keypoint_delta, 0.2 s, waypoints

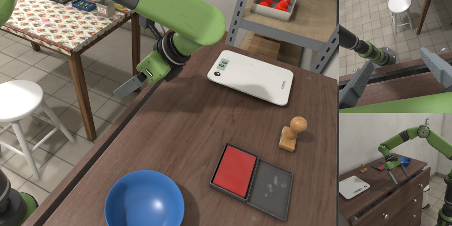R -53 381 466, -57 77 28, 44 0 90, 104. Camera 1384, 6 72 69, 100 -9 0

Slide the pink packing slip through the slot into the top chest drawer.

R487468507498499496502499504
